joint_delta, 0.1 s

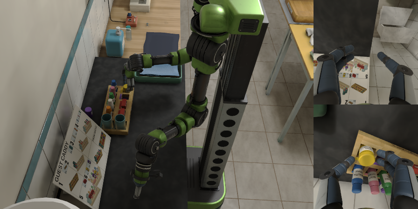R joints -17 -9 102 -36 -77 -94, 461 -163 65, 16 12 -98, -46 89 3, 51, tips 0 -35 145, 12 34 147, -12 33 147. L joints 53 -4 118 -16 -76 -141, 327 562 187, 18 -1 -98, 1 100 0, 55, tips 0 37 145, 12 -35 147, -12 -35 147. Torso joints 817. Base. Camera 234 1195 1416, 2 -67 -74, -100 -5 2

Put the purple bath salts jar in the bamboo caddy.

R499499518501484492501t500500500i500500500m500501500 L483488512490496515501t500500500i500500500m500500500 B500500500
